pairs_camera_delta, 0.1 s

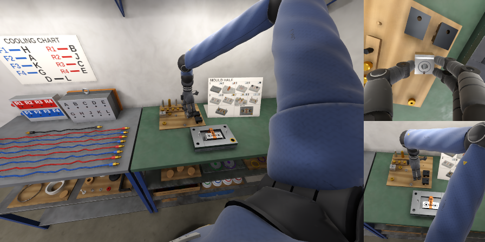R 46 -55 892, 5 82 57, 43 50 -75, 37, tips 0 -30 176, 15 30 178, -15 29 178. Base. Head -27 40. Camera 610, 0 -76 -65

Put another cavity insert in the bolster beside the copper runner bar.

position x=+3 y=-6 z=-10 rotation rx=-0.1 ry=+0.8 rz=+0.7 grip=-15 thumb thumb_x=+0 thumb_y=+27 thumb_z=-10 index index_x=+0 index_y=-23 index_z=-8 middle middle_x=+0 middle_y=-23 middle_z=-7 | base forward=+0 left=+0 turn_left=+0.0
